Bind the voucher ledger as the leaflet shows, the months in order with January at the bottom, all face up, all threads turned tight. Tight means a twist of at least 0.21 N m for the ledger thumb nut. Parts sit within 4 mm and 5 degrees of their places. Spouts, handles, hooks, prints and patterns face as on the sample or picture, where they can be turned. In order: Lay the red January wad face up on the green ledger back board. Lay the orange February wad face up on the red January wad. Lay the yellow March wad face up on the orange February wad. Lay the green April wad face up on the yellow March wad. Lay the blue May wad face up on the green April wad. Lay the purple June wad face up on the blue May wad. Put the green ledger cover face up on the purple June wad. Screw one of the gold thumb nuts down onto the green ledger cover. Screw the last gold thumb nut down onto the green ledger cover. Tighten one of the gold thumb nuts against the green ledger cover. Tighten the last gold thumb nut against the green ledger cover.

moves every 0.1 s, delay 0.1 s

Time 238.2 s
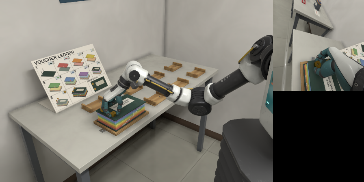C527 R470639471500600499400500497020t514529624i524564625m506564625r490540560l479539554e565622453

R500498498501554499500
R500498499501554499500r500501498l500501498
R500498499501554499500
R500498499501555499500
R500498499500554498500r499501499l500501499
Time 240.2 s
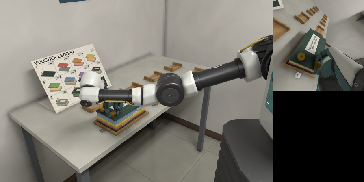C527 R470639471500600499571500570021t514528624i524564625m506564625r490543555l478542551e529592428

R502497498500470500500t500496500i500504500m500504500
R501498498500465500500
R501499499500457500500m500502500r500499501l500500501
R501499499500451500500i500501500m500501500r500498504l501498503
R502498499500448501500l501497504
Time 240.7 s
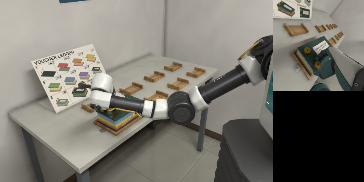C527 R470639471500600499514501599029t514524624i524568625m506569625r490543556l478542551e543613427

R502497499500448501500t501500500i500501500r500498506l500499503
R502498499501446501500r500500504l500500502
R501498499501447501500r500500503l500500502
R501498499500447500500r500500502
R500497499500447500500r500500502l500500502
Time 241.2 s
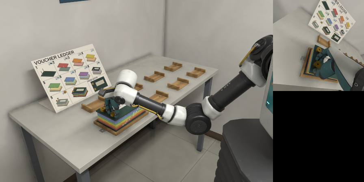C527 R470639471500600500428500569030t515524624i524569625m506569625r490541563l478540556e560624438

R501498499499446500500r500500502
R501498498499446501500r500500502l501500502
R501498499499446501500
R501498499499447500500
R501498500499447500500l500499501
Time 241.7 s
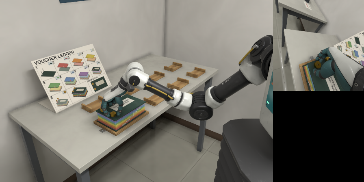C527 R470639471500600500402500479030t515524624i524569625m506569625r490541566l479540559e564618459

R501497500499447500500
R501497500499447500500
R501497499499456500500
R501497498499475501500
R502497499500492500500
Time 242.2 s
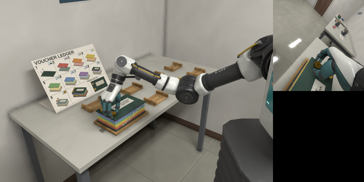C527 R470639471500600499451499413030t515524624i524569625m506569625r490541566l478539559e549603461

hold
R502498499500500500500
hold
hold
hold
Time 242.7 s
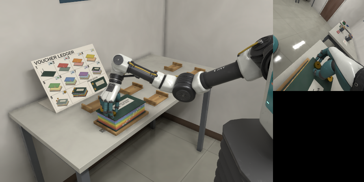C527 R470639471500600499454499411030t515524624i524569625m506569625r490541566l478539559e549603461

hold
R501498499
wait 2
R500498499t500505500i500496500m500495500
R500499499501501500500
R501499499501502500500t500505500i500496500m500495500
R501499499500506500500t500499500i500496500m500495500
R501499499500522500500i500496501m500499500
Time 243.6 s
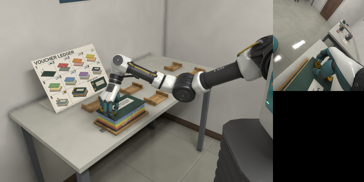C527 R470639471500600500452500412024t515526625i524565625m506565626r490541566l478539559e550604461

R501499499500540500500t500503499i499500500m500498499
R502499500500550500500t501511498i499499499m500497498r500500499l501500499
R501498499500553500500t501516496i499496498m500493497r500500497l501501497
R500498498500554500500t502516496i499492498m500491497
R500498498500553500500r500500497l501500497
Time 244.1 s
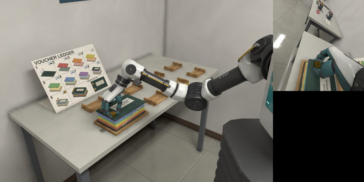C527 R470639471501600499405500469021t515529624i524564625m506564625r490541564l479539557e564619458

R500498498500553500500r500500497l501500498
R500498499501554500500l500500498
R500498499501555499500t502516496r500500497l500500498
R500498498501554499500
R500498499501554499500r500501497l500501498
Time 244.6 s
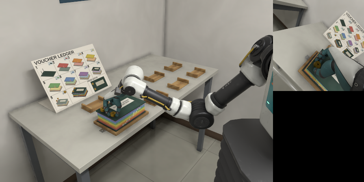C527 R470639471500600499421501561020t515528624i524563625m506563625r490541560l479539554e559624437

R500498499500554499500
R500498499500554499500
R500498499501553499500i499494498r500501498l500501499
R500498498501553499500
R500498498500552499500
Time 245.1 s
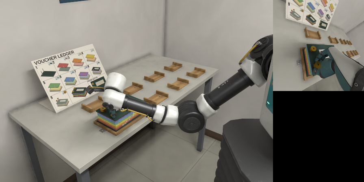C527 R470639471499600500504501600020t513528624i524563625m507563625r490542557l478541552e542611427

R500498499500544499500t505516495i499495498m499491496r499501499l500501499
R500498499499534499500
R501498499499528500500
R501498499499526500500
R501498499500519499500
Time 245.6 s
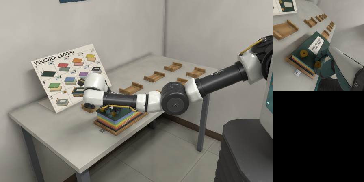C527 R470639471499600500565500576020t514529624i524563625m506564625r490543556l478542551e529591428

hold
R501498499499502500500
hold
hold
R501497499499499500500t503510498i499496499m500494498
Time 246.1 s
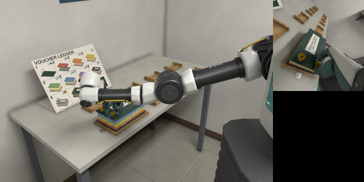C527 R470639471500600500574500567020t514529624i524563625m506564625r490543556l478542551e527586429

R501497499499496500500t501502500i500499500m500499500
R500497499500487500500t500498500i500502500m500502500
R500497499500477500500t500497500i500504500m500504500
R501497498500472500500t500497500
R502498498500466500500t500498500
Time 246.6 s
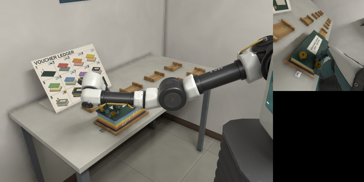C527 R469639471500600500557500582026t514526624i524566625m505567625r490543556l478542551e533599427

R502499498500459500500m500501500r500500501l500500501
R502498499500453500500t501499500i500501500m500501500r500498504l500498503
R501498499500451500500m501501500r500499503l501497504
R501498499500451500500i500501500r500498506l501499504
R501498498500451500500l501500502
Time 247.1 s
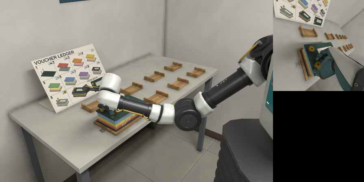C527 R469639471500600499483501598029t515524624i524568625m506569625r490541559l478540554e549618429

R501497498500462501500i500501500m500501500r500500504l500500502
R501498499500480501500r500501503l500500502
R501498499500493500500r500500502
Rr500500502l500500502
hold
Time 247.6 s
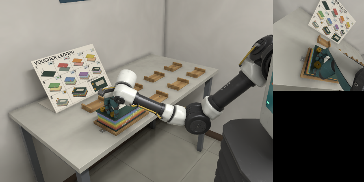C527 R470639471500600499441501581030t515524624i524569625m506570625r490541565l478540557e555622433

Rr500500501l501500501
hold
Rt500506500i500495500m500495500l501499501
Rt500510500i500490500
R501499499500501500500t500505500i500493500m500495500
R502499499500502500500t500499500i500498500m500495500
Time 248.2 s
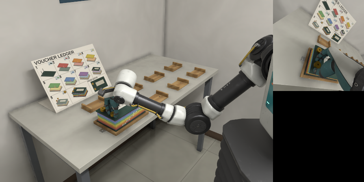C527 R470639471500600499442501582022t515527625i524564626m506566626r490541566l479539559e555622433

R502499499500506500500t501510497i499497498m500495498r500500499l500500499
R501500499500522500500t502520494i498492497m500492496r500500497l500500498
R501500499500539500500t503528490i498488496m499488494l501500497
R501499500501548499500r500500497l501501497
R501498500501549499500t503525491r500500497
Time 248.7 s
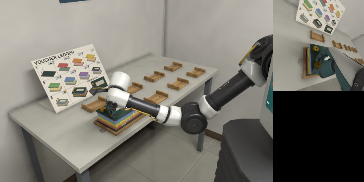C527 R469639471500600499486501599019t515529624i524563625m506565625r490540563l479539557e547616428

R502498500500549500500l501501498
R502498500500548500500r500500497l500500498
R502498500500541500500
R502498500500532500500r500501497l500500498
R502499500500528500500
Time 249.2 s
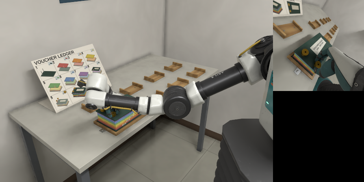C527 R469639471500600499562501578019t514529624i525562625m506565625r490541559l479540553e532597428

R503498499500523500500
R503498499500513500500r500501498l500501498
hold
hold
R503498499500498500500t505521493i497491497m500490496r500501499
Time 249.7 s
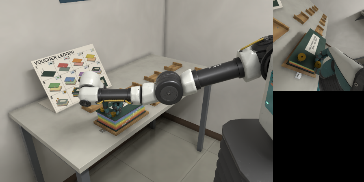C527 R469639471500600500574500567019t513529624i525562625m506565625r490542557l478541551e527587429

R502498499500496500500t502509498i499496499m500496499
R502498499500486500500t500499500i500501500m500501500r500500501
R502498499500476501500t500498500i501503500m500503500r500499501l500500501
R502498498500471501500t500496500i500505500m500505500
R502498499500466500500m500504500
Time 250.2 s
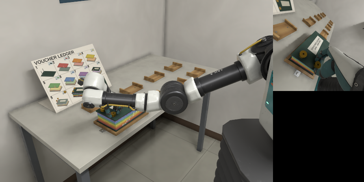C527 R470639471500600499552501585026t513526624i525566625m506568625r490542557l478541552e534600427

R501498499500458500500i500502500m500501500
R501499499500453500500t501499500i500501500r500499504l500500502
R501499499500452501500i499501500l501497503
R501498499500463501500t502500500l501498505
R501498499501481500500i499501500m500501500r500500502l500500503
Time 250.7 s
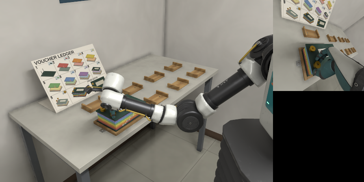C527 R470639471500600499479501598030t514524624i524568625m506569625r490541561l479539555e549618428

R500498498500494500500r500500502l500500503
R500498498500499500500l500500503
R501498499r500500502l500500502
Rr500500502l501500502
hold
Rt500507500i500494500m500493500r500500502
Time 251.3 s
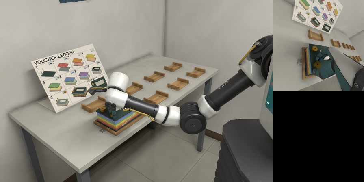C527 R470639471500600499474501597030t515524624i524569625m506570625r490541564l479539560e550619428

Rt501504500i500499500m500499500
R501499499t501513497i499495499m500495498r500500499l500500498
R501499499500501500500t500499500i500496500m500495500r500500501l499500500
Ri500497500m500496500
R501499500t501506499i500499500m500499500r500500501
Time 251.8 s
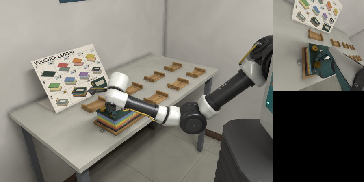C527 R470639471500600499475501597023t515526624i524565625m506564625r491540566l478539559e550618428

R502500499500505500500t502520494i499495498m500496497r499500497l501501498
R502499498500522500500t503527491i499492497m500493496
R501499499500539500500i499490497m500492496l501501497
R500499500500549499500t504526490i498488496m500490496r500500497l501500498
R501498501500548499500l501500498
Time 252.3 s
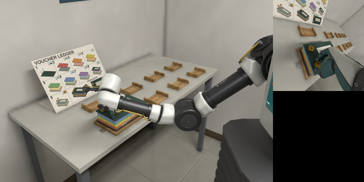C527 R470639471500600499521501598019t511531623i524564625m506565624r490540562l479540557e541610427

R502498500501541500500t508525491r500500497l500500498
R503498500501534500500t509525491i498490497r500500497l500500498
R502498500500530500500
R503498500500523500500t510526490m499489495r500501497l500501498
R503498500500512500500
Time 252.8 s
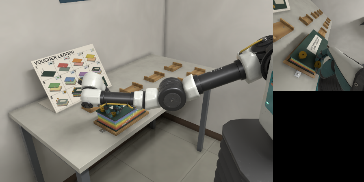C527 R470639471500600500572500569019t510530623i525563624m507565624r490540559l478540554e528589429

Rt512526490m499488495l500501498
hold
Rt513526490i497490497r500501499l500501498
Rt510520494i498493498m499491497l500501499
R503498500500499500500t503507498i499497499m500497499l500500501
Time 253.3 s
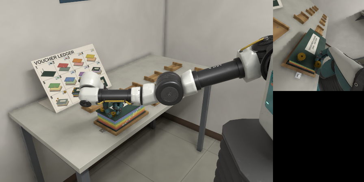C527 R470639471500600500574500567019t511530624i524564625m506565624r490542556l478542551e527587429

R503498500500496500500t499499500i500501500m500501500r500499501
R502498499500486500500t499497500i500503500m500503500l500499501
R502497499500476501500t500498500i500504500m500504500
R502498499500469501500
R502498499500463500500i500501500m501500500
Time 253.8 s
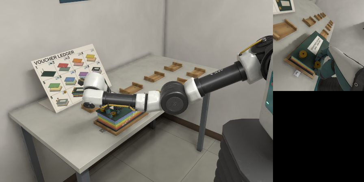C527 R470639471500600499551501586027t510526624i524567625m506568624r490541557l478541552e534601427

R501498499500459500500m500499500
R501498499500458501500
R501498499500463501500t501498500r500500502l501500501
R501498499501477500500
Rt502499500i500501500m500501500l501500502
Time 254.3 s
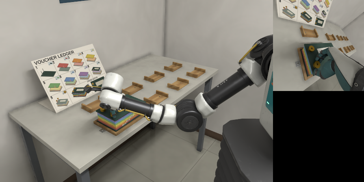C527 R470639471500600499490501599028t511525624i524567625m506568624r490541559l478541553e547616428

Rt503500501m500501501r500498503
R500499498500500500500i499502501m500502501r500498503l501498503
Rr500498503l501498503
Rt501500500r500500502l500498503
Rt501504500i500497500m500498500r500501504l500500504
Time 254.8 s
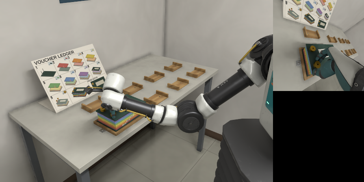C527 R470639471500600500489500599030t514525625i523569626m506569625r490539563l479539557e547616427

Rt501507500i500494500m500495500
R501499499
Rt501501500i500494500m500495500r500501501
R501500499500501500500t501505499i500498500m500499500
Rt502516496i499493498m500494498r500501498l500500498
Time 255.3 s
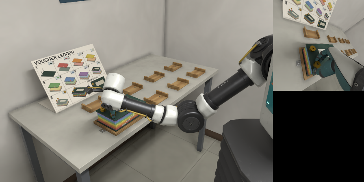C527 R470639471500600500489500599023t515527625i524564626m506565626r490540566l479539560e547616427

R501499498500501500500t503527491i498489496m500490496r500500497
R501499498500513500500t503531488i498485495m500487494l501500497
R501499499500529500500r500500497l501501497
R501499500500539500500i497484494m499486494r500500497
R502499500500543500500t506529489r500500497l500500498
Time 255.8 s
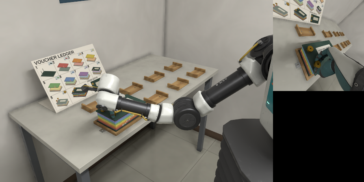C527 R470639471500600500523501597018t510531624i525563625m507565625r490540562l479540556e540609427

R503499499500540499500t510529489i497486495r500500497l500500498
R503499499500534499500
R503499499499529500500t514529489r500501497l500501498
R504498498499522500500
R504498498500511500500t516530489l500501498
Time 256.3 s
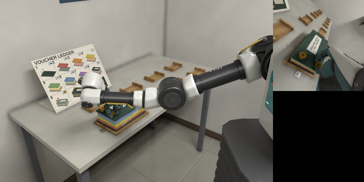C527 R470639471500600500572500569017t508531624i525561625m506565625r491541558l479541553e528589429

Rt516530488m499485493r499501498l500501498
hold
hold
R503498499499499500500t511522493i497490497m499490496r500501500
R503498499499496500500t503506499i499497499m500497499r500500501
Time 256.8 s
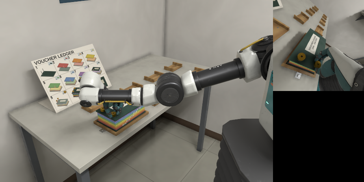C527 R470639471500600500574500568018t510530624i525562625m506564625r490542556l478542551e528589429

R502498499500486500500t499499500i500501500m500501500
R502497499500476500500t499497500i500503500m500504500
R502497498500469500500t500495500i500505500m500506500l500500501
R502498499500464500500t502494500i499506500m500507500r500500502l500499501
R501499499500460501500t504496500m500502500r500499506l501498505
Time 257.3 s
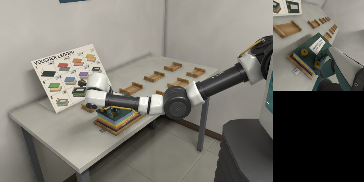C527 R470639471500600499538501592030t510524625i525568625m506570625r490542558l478541552e537605427

R501498499500458501500t504499500i499502500l500499503
R501498499501463500500t503501500i499500500r500499503l500499502
R501498499501478500500r500500502l500500502
R501498499500491500500t501501500r500500502
hold
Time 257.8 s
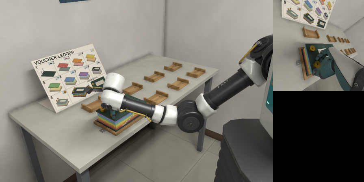C527 R470639471500600499489501599031t515524625i524570625m506570625r490541564l478540556e547616427

Rr500500502l500500502
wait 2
R501499499t500506500i500495500m500492500r500500501l501499502
Rm500489500
R501500499500501500500t500506500i500494500m500495500
Rt500502500i500499500m500499500
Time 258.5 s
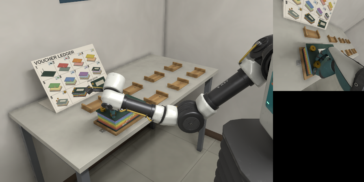C527 R470639471500600499489501599023t515527625i524566626m506564626r490540566l479539560e547616427

R500499498500501500500t501512496i499495498m500496497r500500498l500501499
R500499498500504500500t502523492i498490496m500490495r500500497l501500497
R501499499500517500500t503525491i498488496m500488495
R501499499500532500500t503521493i499490497m500490496r500500497l501500497
R501498499501541500500t504519494r500500497l501500497
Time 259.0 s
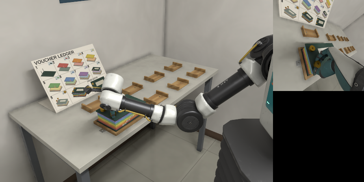C527 R470639471500600499506501600019t513530624i524564625m506564625r490540564l479539557e542611427

R501498499501542500500t506521493i498490497m499488495
R502498499500538500500t509524492i497490497m499486495r500500497l500500498
R503498499499533500500t512526490i497489496m499484493l500500498
R503498498499528500500t513526490r500501497l500500498
R503498498500519500500t514526490l500501498
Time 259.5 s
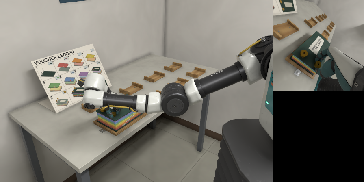C527 R470639471500600500566501575018t508531623i524562624m506565625r490540559l479539554e529591428

Rr500501498
hold
Rt514526490r499501498l500501499
hold
Rt508515496i498493498m499491497r500501500
R503498499499499500500t500501500i500499500m500499500r501499501l500499501
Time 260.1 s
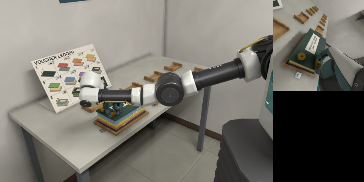C527 R470639471500600500574500567018t511531624i525563625m506565625r490542556l478541551e528588429

R502497499499493500500t500498500i500502500m500502500
R502497498500482500500t500497500i500504500m500504500
R502497498500473500500t500497500i500504500m500504500
R502498499500466500500
R501498500500461501500t500497500m500500499
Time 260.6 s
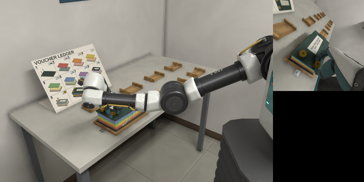C527 R470639471500600499552501585027t510527624i525568625m506569625r491541557l478540552e535602427

R501499499500458501500t502498500i499500500m500499500r500499502l501500503
R501498499501459501500t504499500i499501500m500499500r499501505l501499503
R502498499501469500500m500500501r499500505l501499503
R502498499501484500500m500501500r499499504l500500504
R500498499500495500500t501500500r500499503
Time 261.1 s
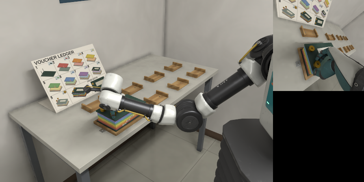C527 R470639471500600500490500599029t514525624i524569625m506569625r490540563l479539556e547616427

R500499499r500500502l500500503
Rt501500500r500500502
Rr500500502
hold
Rt500506500i500494500m500493500
Rt500503500i499500500m500499500
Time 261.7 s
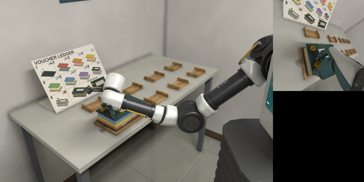C527 R470639471500600499489501599028t515526624i524568625m506568625r490540566l479539559e547616427

R501499499t501512497i499495499m500495498r500501498l500501499
R501499499500501500500t501504499i499498500m500497499r500501500l500501500
R501499499t501514497i499492499m500492498r500501498l500500499
Rt502523493i499488497m499488496r500500497l501500497
R501499499500505500500t503526491i499487496m499487495
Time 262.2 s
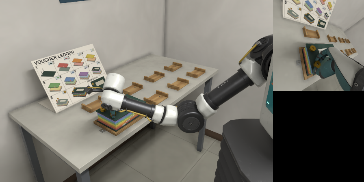C527 R470639471500600499490501599020t515529624i524565625m506565625r490541564l479539558e547616427

R501499499500519500500t503527490i498486496m499487495r500500497
R501499499500533500500m500487495r500500497l500501498
R501499499500541500500l500500498
R502499499500542499500t507526490r500500497l500501498
R503499499500537499500
